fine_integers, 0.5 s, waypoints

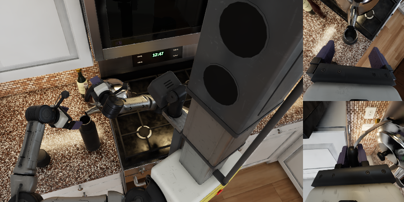R 563 100 441, 99 -9 -9, -10 -18 -98, 24. L 515 264 351, 9 -61 -79, -99 -15 0, 94. Camera -154 360 1271, 47 -38 -80, -59 -80 4
56284,10007,44124,-13818,12485,-13643,2394,51490,26382,35105,19940,-17090,6821,9400

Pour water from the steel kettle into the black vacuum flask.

56359,10493,44695,-14068,12165,-14090,0,51602,26397,35172,19941,-17098,6832,9400
